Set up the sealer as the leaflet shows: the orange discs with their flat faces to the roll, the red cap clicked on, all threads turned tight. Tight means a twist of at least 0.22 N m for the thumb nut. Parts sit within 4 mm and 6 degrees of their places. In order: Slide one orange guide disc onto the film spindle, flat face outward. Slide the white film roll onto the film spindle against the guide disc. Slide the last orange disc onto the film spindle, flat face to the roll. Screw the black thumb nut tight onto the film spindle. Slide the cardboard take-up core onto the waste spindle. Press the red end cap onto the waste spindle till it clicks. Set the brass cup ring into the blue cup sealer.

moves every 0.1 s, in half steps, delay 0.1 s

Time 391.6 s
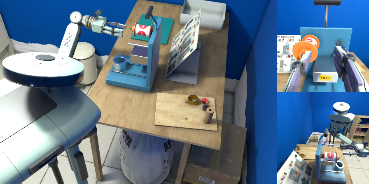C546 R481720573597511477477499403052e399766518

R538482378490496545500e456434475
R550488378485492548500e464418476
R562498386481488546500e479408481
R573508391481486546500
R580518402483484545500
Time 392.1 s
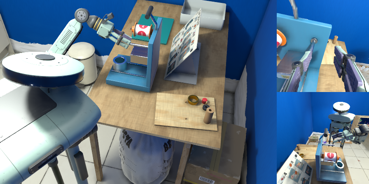C546 R492716541586546479487481403052e387747511

R588526409485482546500
R595536415485478546500
R599546427488476544500e578398506
R599554442490476543500e608436531
R603558447490474543500e637470551
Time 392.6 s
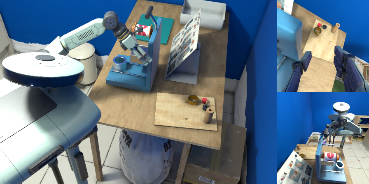C546 R515724518563576485517468407052e398719510

R607564457493472542500e659494556
R606568465497470543500e672506545
R604572473499470542500e679524533
R604576479500468540500e672514508
R604580483502468540500e662496481
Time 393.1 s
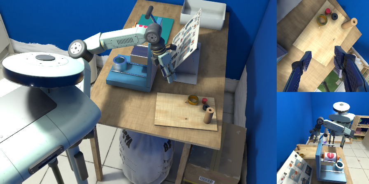C546 R543741507531595492551476417052e441717522

R602580489505468537500e655492464
R603582494505468529500
R600584497504468520500
R601586499503468511500
R599584499503472503500
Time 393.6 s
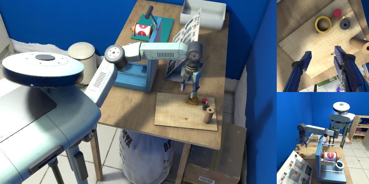C546 R571763504501600499578498437052e482719513

R595580499503478499500
R587572499501486498500
R565556500
R542538499501498496500
R523518501501498496500
